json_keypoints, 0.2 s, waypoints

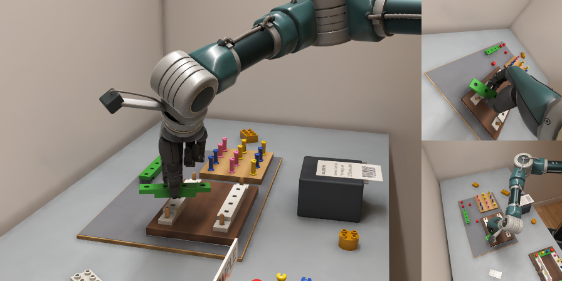R 360 -593 84, 1 0 -100, -56 -83 -1, 18, tips 15 29 124, 24 62 125, 6 62 125, -10 42 57, -22 42 51. Base. Camera 829 74 443, -60 -73 -33, -77 64 0
{"arm": {"points": [359.1, -593.1, 203.6, 370.7, -577.3, 83.7, 349.4, -608.7, 83.5], "thumb": [14.9, 28.9, 124.0], "index": [24.2, 61.7, 125.4], "middle": [6.1, 62.1, 125.2], "ring": [-9.6, 41.8, 56.5], "little": [-21.8, 41.8, 51.1]}, "base": [0.0, 0.0, 0.000]}

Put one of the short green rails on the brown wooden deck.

{"arm": {"points": [353.9, -558.3, 200.5, 362.3, -550.1, 80.5, 344.2, -565.1, 80.6], "thumb": [18.8, 58.9, 112.0], "index": [21.7, 46.3, 120.1], "middle": [5.3, 48.1, 118.7], "ring": [-10.6, 42.7, 55.6], "little": [-21.2, 41.0, 51.8]}}
